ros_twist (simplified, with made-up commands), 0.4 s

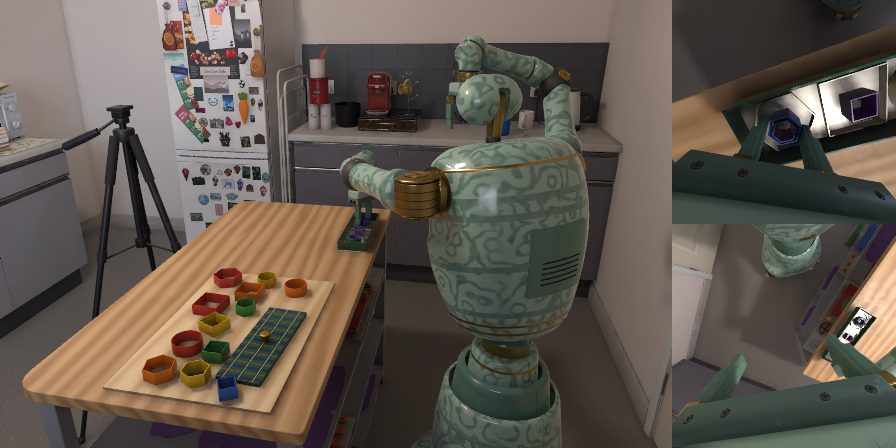R 387 -140 394, 0 0 -100, 0 100 0, 110. L 652 68 27, 0 0 -100, -32 95 0, 42. Base. Camera -877 953 695, 83 -42 -36, -46 -89 -2

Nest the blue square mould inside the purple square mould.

right_twist: {linear: {x: 0.000, y: 0.000, z: 0.000}, angular: {x: 0.00, y: 0.00, z: 0.00}}
right_gripper: {position: 0.110}
left_twist: {linear: {x: -0.032, y: 0.038, z: 0.091}, angular: {x: 0.00, y: 0.00, z: -0.04}}
left_gripper: {position: 0.042}
cmd_vel: {linear: {x: 0.000, y: 0.000}, angular: {z: 0.000}}
